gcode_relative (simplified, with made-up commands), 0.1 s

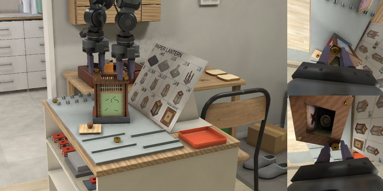R 411 -31 958, 0 0 -100, 100 7 0, 35. L 345 110 958, 0 0 -100, 100 7 0, 35. Base. Camera -182 -1397 1362, 42 85 -31, 90 -44 2

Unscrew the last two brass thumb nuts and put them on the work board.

T1 G91 G1 X0.2 Y-0.7 Z0.0 A0.1 B0.1 C-12.7 S34.8
T2 G91 G1 X0.3 Y0.4 Z0.1 A0.0 B0.0 C-12.6 S34.8
